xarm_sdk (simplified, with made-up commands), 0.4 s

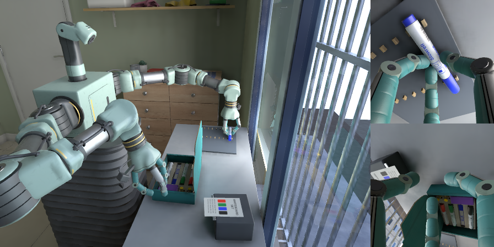R 408 -302 159, 34 0 -94, -66 71 -24, 39, tips 0 -28 146, 24 14 146, -24 14 146. L 623 325 25, 0 1 -100, 100 -3 0, 13, tips 0 20 147, 9 -8 145, -10 -7 145. Base. Camera 573 -820 626, -14 89 -44, 99 15 -2
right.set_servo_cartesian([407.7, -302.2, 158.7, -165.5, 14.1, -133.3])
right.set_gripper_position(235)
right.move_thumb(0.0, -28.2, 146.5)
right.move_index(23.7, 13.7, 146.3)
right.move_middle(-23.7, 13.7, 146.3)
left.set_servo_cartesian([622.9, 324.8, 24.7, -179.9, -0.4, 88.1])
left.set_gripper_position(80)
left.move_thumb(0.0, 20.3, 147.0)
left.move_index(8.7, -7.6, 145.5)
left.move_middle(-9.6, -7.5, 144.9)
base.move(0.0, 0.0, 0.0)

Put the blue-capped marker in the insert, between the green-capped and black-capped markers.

right.set_gripper_position(237)
right.move_thumb(0.0, -28.0, 146.0)
right.move_index(24.0, 13.8, 146.4)
right.move_middle(-24.0, 13.8, 146.4)
left.set_servo_cartesian([622.9, 324.5, 45.3, -179.9, -0.4, 88.1])
left.set_gripper_position(0)
left.move_thumb(0.0, 12.9, 143.8)
left.move_index(5.2, -3.5, 143.6)
left.move_middle(-6.9, -3.7, 143.3)
base.move(-0.1, 0.0, 0.0)
